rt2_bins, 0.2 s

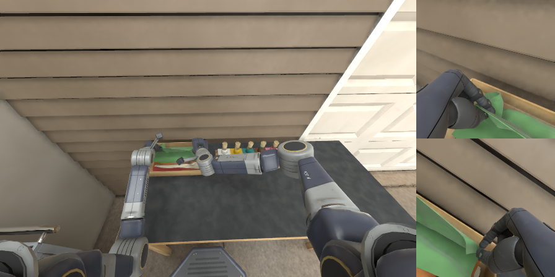R 609 52 79, 43 18 -88, 89 8 45, 0, tips 16 40 123, 16 55 125, 7 45 63, -10 43 56, -22 42 51. L 620 241 77, 45 -35 -82, -67 -74 -6, 0, tips 6 -47 123, 20 -43 123, 6 -45 63, -10 -43 56, -22 -42 51. Base. Camera 114 -3 671, 70 -3 -72, -4 -100 0

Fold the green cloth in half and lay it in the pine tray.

0 125 128 128 128 127 128 254 128 128 128 128 128 128 128 128 128 128 128 128 128 128 128 125 128 127 128 126 128 253 128 128 128 128 128 128 128 128 128 128 128 128 128 128 128 128 128 128
